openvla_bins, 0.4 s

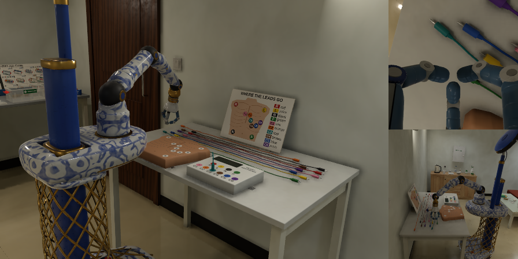R -159 -37 2047, -22 88 43, 68 45 -58, 12, tips 0 -14 132, 12 7 133, -12 7 133. Base. Camera 614, 3 -96 -28

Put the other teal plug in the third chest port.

119 136 154 130 156 138 22 128 128 128 128 128 128 128 128 128 128 128 128
